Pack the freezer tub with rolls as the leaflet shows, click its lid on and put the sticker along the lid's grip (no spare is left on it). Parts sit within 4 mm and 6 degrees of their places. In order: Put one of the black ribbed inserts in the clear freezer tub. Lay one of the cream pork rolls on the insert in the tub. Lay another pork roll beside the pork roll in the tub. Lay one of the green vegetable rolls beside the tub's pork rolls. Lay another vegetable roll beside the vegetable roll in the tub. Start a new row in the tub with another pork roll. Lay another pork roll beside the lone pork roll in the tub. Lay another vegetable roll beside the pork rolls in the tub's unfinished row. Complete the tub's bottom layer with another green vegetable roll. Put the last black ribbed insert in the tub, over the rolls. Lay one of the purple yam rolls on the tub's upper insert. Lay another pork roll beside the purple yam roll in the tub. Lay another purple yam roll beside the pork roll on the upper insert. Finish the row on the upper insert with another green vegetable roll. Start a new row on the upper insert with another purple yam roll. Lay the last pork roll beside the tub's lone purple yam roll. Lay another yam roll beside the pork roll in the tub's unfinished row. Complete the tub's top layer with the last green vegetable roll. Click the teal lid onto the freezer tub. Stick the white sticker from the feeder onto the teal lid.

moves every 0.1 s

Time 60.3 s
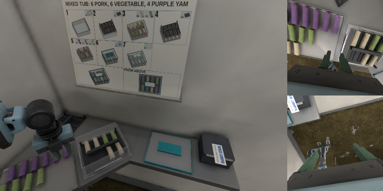C535 R601593268500600500597501476110e634517201 L418622324500600500586500551028e361556274 E514535

L449506481
L452514482
L458524484
L470530489
L486528494
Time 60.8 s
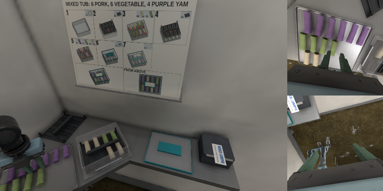C535 R601593268500600500597501476110e634517201 L395632316500600500586500550028e354548257 E514535

L496519498
L500509500
hold
hold
hold
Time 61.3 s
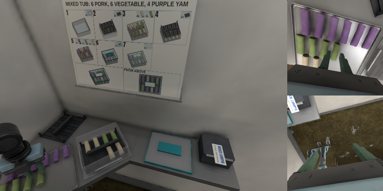C535 R601593268500600500597500476110e634517201 L394637315500600500586500550028e354549258 E514535

L501506500
L501512500
L501514500
L500512500
L500507500
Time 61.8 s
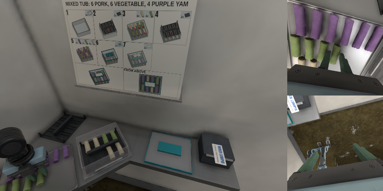C535 R601593268500600500597500476110e634517201 L394643315500600500586500550028e355551260 E514535

hold
L500500500
hold
L500500500500500500497
L500500500500500500496
hold
L500500500500500500497
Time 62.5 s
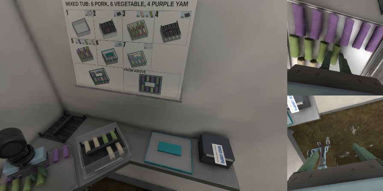C535 R601593268500600500597500476110e634517201 L394643315500600500586500550022e355551260 E514535

hold
L500500500500500500497
hold
hold
L500498500
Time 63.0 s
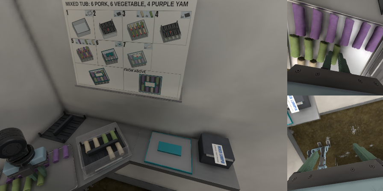C535 R601593268500600500597500476110e634517201 L394643315500600500586500550020e355551260 E514535

L500489500
L501477501500500500497
L506465503500500500496
L514458505500500500509
L528464509499500500497
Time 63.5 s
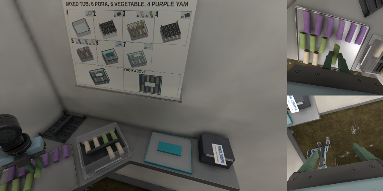C535 R601593268500600500597500476110e634517201 L398627317500600501586500551019e354548258 E514535

L540476514499500500496
L547488517500500500509
L549494517500500500509e518519540
L550497516e522517542
L550498517
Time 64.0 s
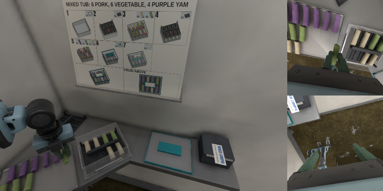C535 R601593268500600500597500476110e634517201 L424622326500600500586500551018e362557277 E514535

L549501516
L550501517
L548502516
L543505515501500500500
L529515510
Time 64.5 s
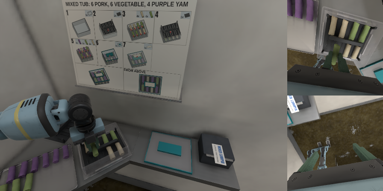C535 R601593268500600500597500476110e634517201 L449623334500600500586500551018e380566296 E514535

L514525504e512509508
L503534500
L500536500
L500529499
L500519500
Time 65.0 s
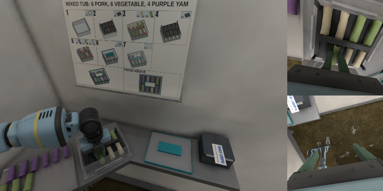C535 R601593268500600500597500476110e634517201 L451639334500600500586500551018e384573298 E514535

L499509500
L500503500
hold
hold
L500500500500500500510
hold
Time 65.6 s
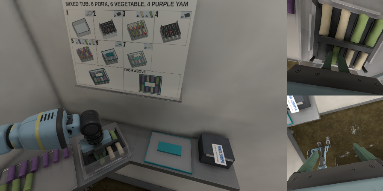C535 R601593268500600500597500476110e634517201 L451641335500600500586500551019e384574297 E514535

hold
hold
L499497500
L499487500
L500475500
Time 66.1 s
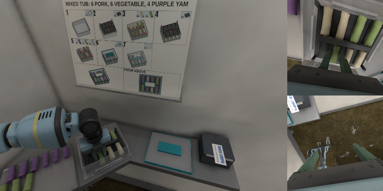C535 R601593268500600500597500476110e634517201 L450637334500600500586500551028e384573297 E514535

L497462499
L491455497
L475468491499501500500e478479486
L458486484
L448497481499501500500
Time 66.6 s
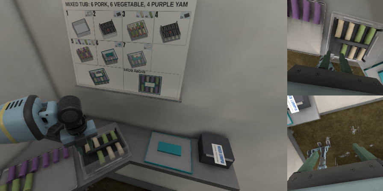C535 R601593268500600500597501476110e634517201 L437622330500600500587500550028e374564291 E514535

L447499481500501500500
L448500481500501500500
L449500481500502500500
L449500481
L448502480
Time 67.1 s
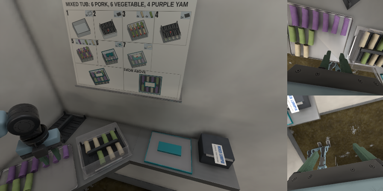C535 R601593268500600500597501476110e634517201 L409622319500600501588500547028e358553267 E514535

L449505481499501500500
L451509482
L456519484500501500500
L464528486500501500500
L478529492
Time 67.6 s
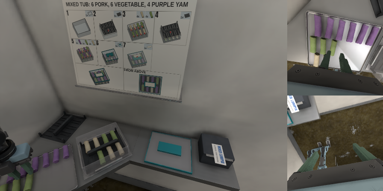C535 R601593268500600500597501476110e634517201 L386632311500600500589500546028e353543251 E514535

L492524497
L499514499
L500505500
hold
hold
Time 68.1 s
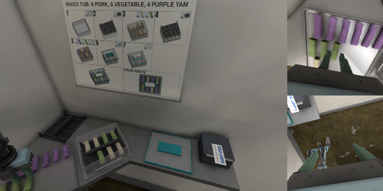C535 R601593268500600500597500476110e634517201 L385637310500600500589500546028e353544252 E514535

L501506500
L501512500
L500514500
L499512500
L500507500
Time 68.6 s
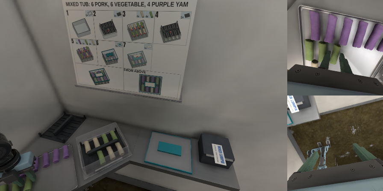C535 R601593268500600500597500476110e634517201 L385643310500600500589500546028e353546254 E514535

hold
hold
L500500500500500500497
L500500500500500500496
hold
L500500500500500500497
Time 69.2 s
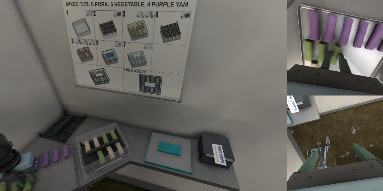C535 R601593268500600500597500476110e634517201 L385643310500600500589500546024e353546254 E514535

hold
L500500500500500500497
hold
hold
L500498500
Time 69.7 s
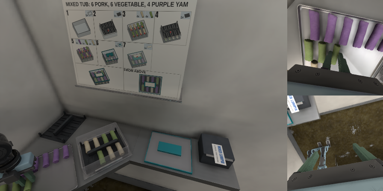C535 R601593268500600500597500476110e634517201 L385643310500600500589500546020e353546254 E514535

L500489500
L501477501500500500497e498496490
L506465503500500500496
L513459505500500500509
L527465509500499500497
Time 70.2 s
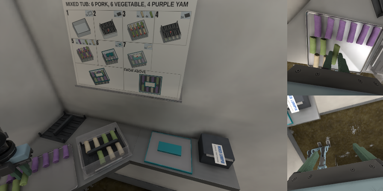C535 R601593268500600500597500476110e634517201 L388629311500600500589500546018e353544250 E514535

L539476513500499500496
L547487516499499500509
L549493517500499500509
L550497517500499500500
L550499516500498500500
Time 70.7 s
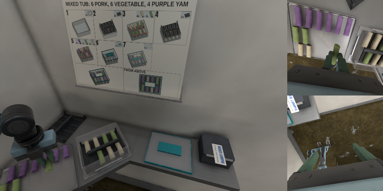C535 R601593268500600500597500476110e634517201 L412622319500600500588500548018e358553267 E514535

L550501516
L549501517501499500500e527518542
L547502516501499500500e530515540
L543505514e530515535
L528516509e520514521
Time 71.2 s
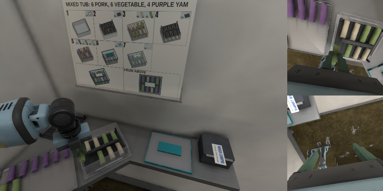C535 R601593268500600500597500476110e634517201 L436623327500600500587500550018e372564289 E514535

L512525504
L503533500
L500536499
L500529500500499500500
L501518500
